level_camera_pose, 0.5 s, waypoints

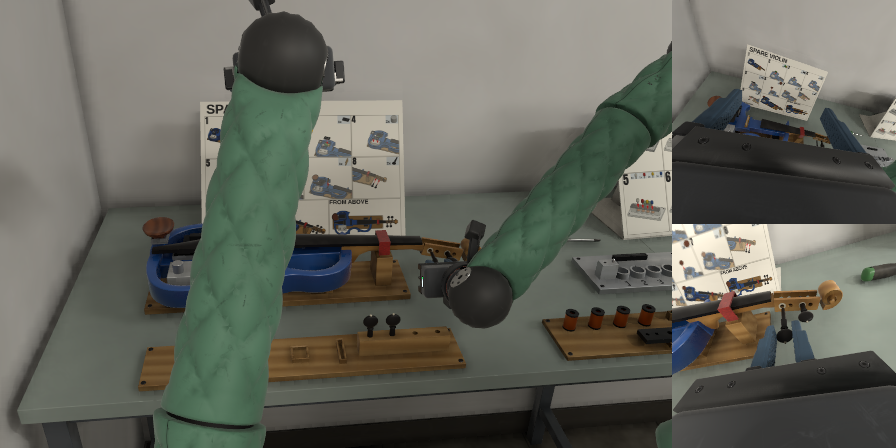R 186 573 911, -11 35 93, 99 0 11, 22. L -63 220 798, -7 36 93, 99 -6 9, 110. Base. Camera 1503, 1 47 88, 100 -1 0
R546643478489535593599500511022 L484555449493536593599494509110 B500500500

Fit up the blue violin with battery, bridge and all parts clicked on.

R546643481487535593599500514000
